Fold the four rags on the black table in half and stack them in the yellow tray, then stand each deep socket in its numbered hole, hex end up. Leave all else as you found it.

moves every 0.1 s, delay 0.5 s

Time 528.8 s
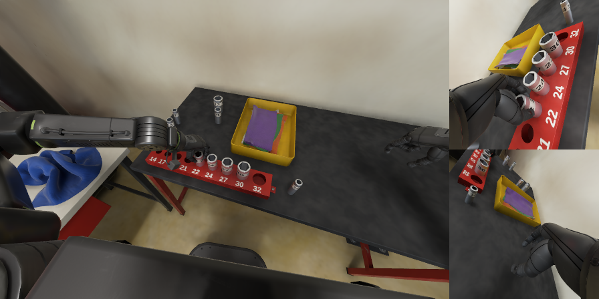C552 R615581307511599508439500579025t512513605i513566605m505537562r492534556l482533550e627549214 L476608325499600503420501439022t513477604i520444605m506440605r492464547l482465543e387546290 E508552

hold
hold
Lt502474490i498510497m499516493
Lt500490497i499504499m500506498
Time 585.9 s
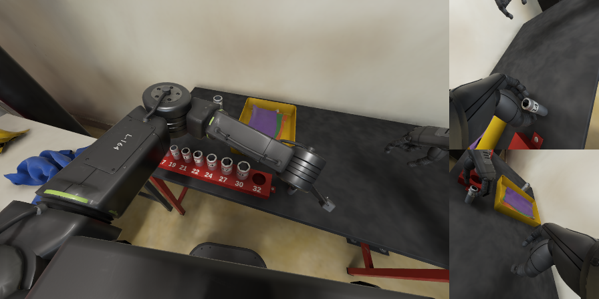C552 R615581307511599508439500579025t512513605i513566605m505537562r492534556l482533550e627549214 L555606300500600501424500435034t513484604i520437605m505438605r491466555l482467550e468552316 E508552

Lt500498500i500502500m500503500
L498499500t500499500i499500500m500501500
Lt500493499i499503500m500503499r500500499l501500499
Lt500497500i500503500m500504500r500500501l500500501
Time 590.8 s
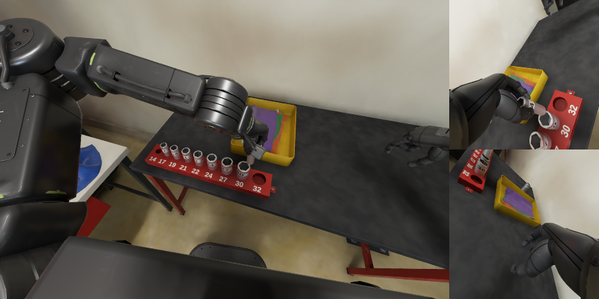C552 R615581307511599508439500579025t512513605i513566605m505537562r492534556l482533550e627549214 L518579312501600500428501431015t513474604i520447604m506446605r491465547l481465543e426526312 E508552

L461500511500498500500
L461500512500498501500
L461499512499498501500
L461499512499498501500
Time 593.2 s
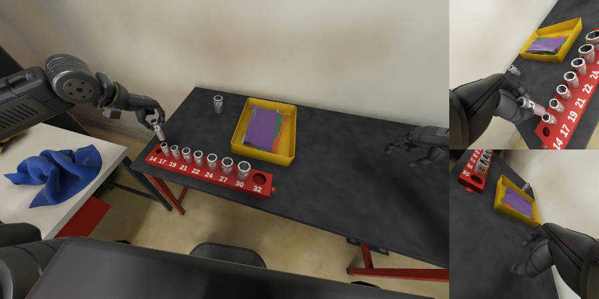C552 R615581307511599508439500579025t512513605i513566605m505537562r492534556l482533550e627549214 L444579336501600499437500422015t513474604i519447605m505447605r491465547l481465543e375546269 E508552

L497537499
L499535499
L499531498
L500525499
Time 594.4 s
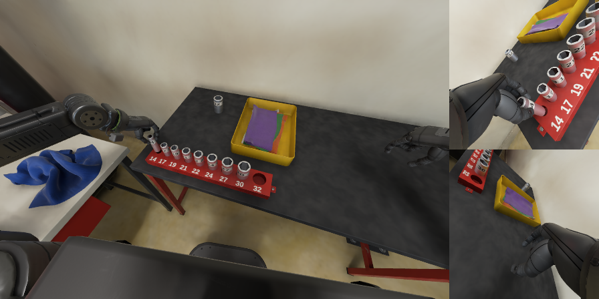C552 R615581307511599508439500579025t512513605i513566605m505537562r492534556l482533550e627549214 L433601339500600500439500421015t513474604i519447605m505447605r491465547l481465543e373551263 E508552

L501499498
L503500497501500500500
hold
L502501498
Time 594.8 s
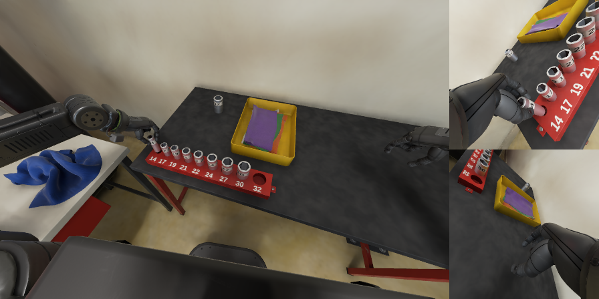C552 R615581307511599508439500579025t512513605i513566605m505537562r492534556l482533550e627549214 L433601339500600500439500421015t513474604i519448605m505447605r491465547l481465543e373551263 E508552

L500502499
L500504499
L500505499
L500505499
L500506499
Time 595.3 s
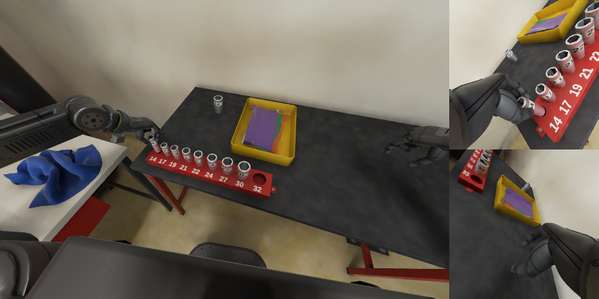C552 R615581307511599508439500579025t512513605i513566605m505537562r492534556l482533550e627549214 L434601339500600500439500421015t513474604i519448605m505447605r491465547l481465543e373551262 E508552

L500506499
L500506499
L499506499
L499506499
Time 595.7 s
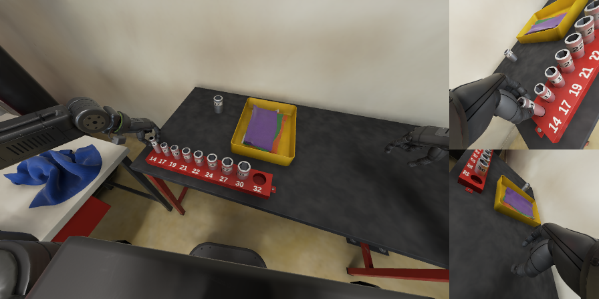C552 R615581307511599508439500579025t512513605i513566605m505537562r492534556l482533550e627549214 L434602339500600500439500421015t513474604i519448605m505447605r491465547l481465543e373551263 E508552

L499506499
L500505500
L500505500
L500505499
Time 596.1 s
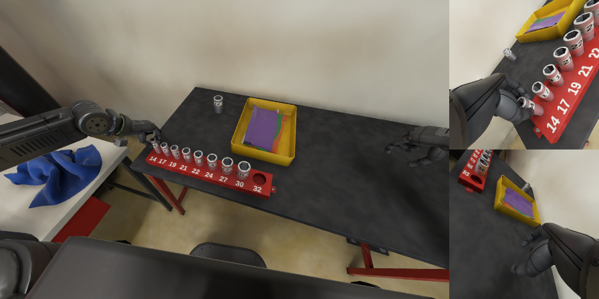C552 R615581307511599508439500579025t512513605i513566605m505537562r492534556l482533550e627549214 L434604339500600500439500421015t513474604i519448605m505447605r491465547l481465543e373551263 E508552

L500506499
L500506499
L500506499
L500499499
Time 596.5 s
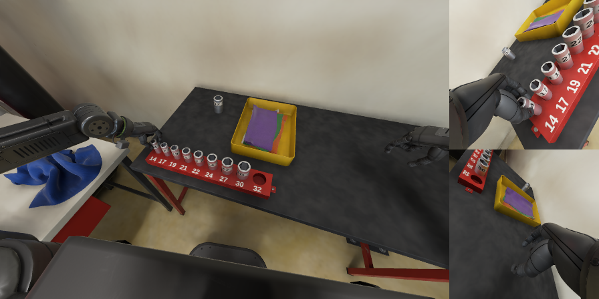C552 R615581307511599508439500579025t512513605i513566605m505537562r492534556l482533550e627549214 L434606339500600500439500421015t513474604i519448605m505447605r491465547l481465543e373552263 E508552

hold
L499498499
hold
hold
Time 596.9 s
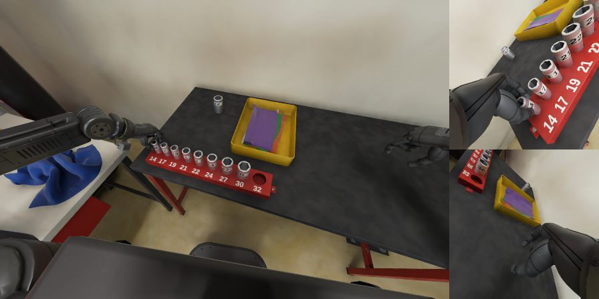C552 R615581307511599508439500579025t512513605i513566605m505537562r492534556l482533550e627549214 L434608339500600501439501421014t513474604i519448605m505447605r491465547l481465543e373552263 E508552

hold
Lt499489497i500503499m500508497
Lt500497499i500501500m500502499
Lt500501500i500499500m500499500
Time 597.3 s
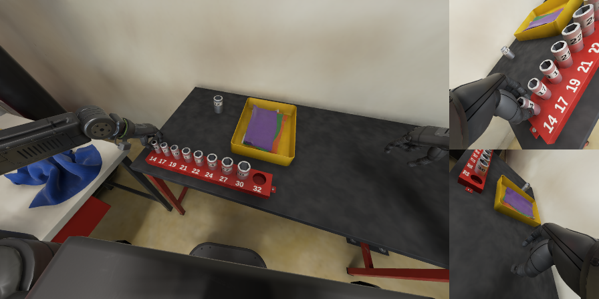C552 R615581307511599508439500579025t512513605i513566605m505537562r492534556l482533550e627549214 L434608339500600500439500421014t513475604i519448605m505447604r491465547l481465543e373552263 E508552

Lt500501500i500498500m500499500
Lt500502500i500498500m500498500
Lt500502500i500497500m500498500
Lt500503500m500498500
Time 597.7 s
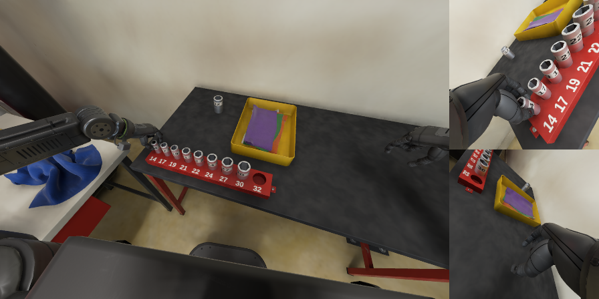C552 R615581307511599508439500579025t512513605i513566605m505537562r492534556l482533550e627549214 L434608339500600500439500421015t513475604i519448605m505447604r491465547l481465543e373552263 E508552

Lt500502500m500498500r500500501l500500501
Li500498500m500498500r500501504l500500502
Lr500501503l500501503
Li500498500r500501506l501502505
Lm500499500
Ll500500502
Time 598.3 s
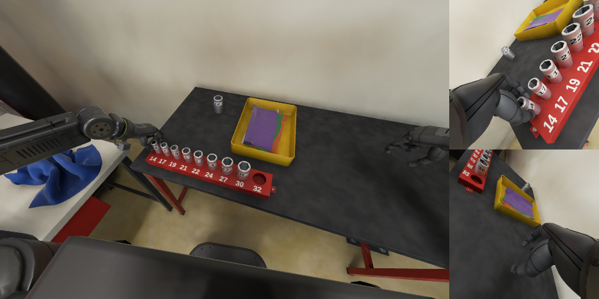C552 R615581307511599508439500579025t512513605i513566605m505537562r492534556l482533550e627549214 L434608339500600500439500421022t513479604i520444605m505444605r491465547l481465543e373552263 E508552

Lr500500502l500500501
Ll500500501
L500499499
L500494499
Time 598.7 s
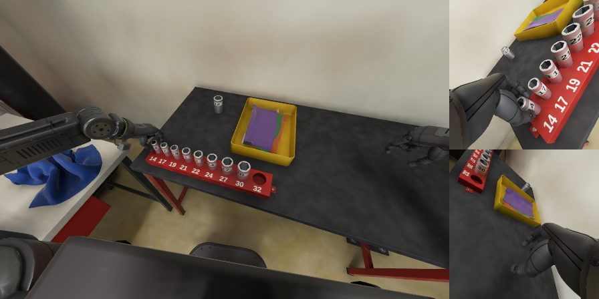C552 R615581307511599508439500579025t512513605i513566605m505537562r492534556l482533550e627549214 L434608339500600500439500421025t513479604i520442605m505442605r491466552l482466547e373552263 E508552

L500488499
L500480499
L501474501
L506469507
L512469515t500502500i500499500m500499500
L519476523500499500500
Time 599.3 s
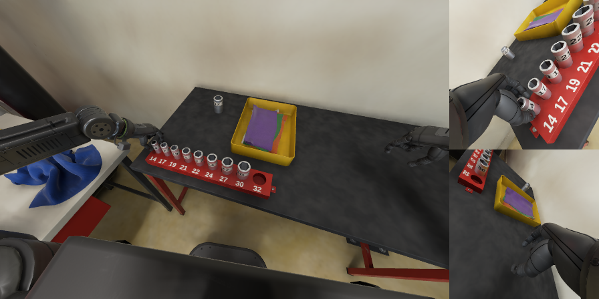C552 R615581307511599508439500579025t512513605i513566605m505537562r492534556l482533550e627549214 L434608339500600500439500421025t513480604i520442605m505441605r491466555l482467549e373552263 E508552

L524485528500497500500t500503500i500497500m500498500
L528493532500496500500
L530497533500495500500t500503500i500497500m500497500
L530500534501494500500
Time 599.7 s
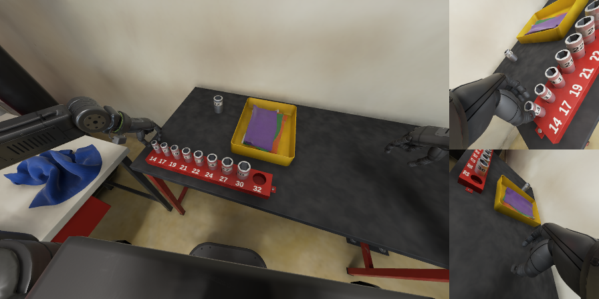C552 R615581307511599508439500579025t512513605i513566605m505537562r492534556l482533550e627549214 L434601340500600501439500421026t513480604i520442605m505441605r491466555l482467549e373551263 E508552

L530501534501494500500t500503500i500497500m500497500e525493540
L530501535501494500500e527495540
L530501535501494500500t500503500i500497500m500497500e529496539
L530501535501494500500e531496537
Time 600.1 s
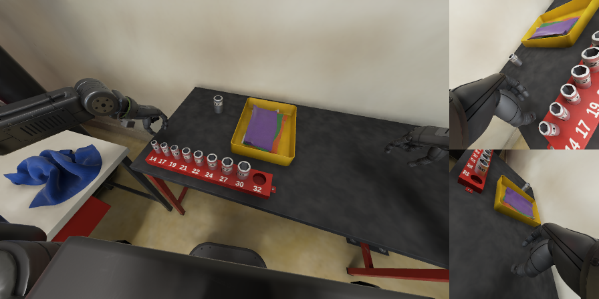C552 R615581307511599508439500579025t512513605i513566605m505537562r492534556l482533550e627549214 L441595348500600500441500419030t513482604i520439605m505440605r491466555l482467549e377549273 E508552

L530502535501494500500t500503500i500498500m500497500e532497535
L530502535501494500500
L530502535501494500500t500503500i500497500m500497500
L530502535501494500500
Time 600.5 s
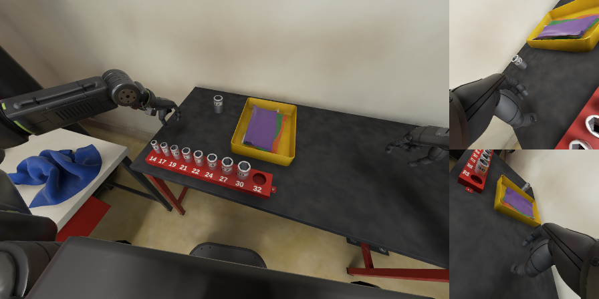C552 R615580307511599508439500579025t512513605i513566605m505537562r492534556l482533550e627549214 L450594359500600500446500416036t513485604i520436605m505436605r491466555l482467549e384548286 E508552

L529502535501494500500t500503500i500497500m500497500
L530501535501494500500
L529502535501494500500t500503500i500497500m500498500
L530502535501494500500
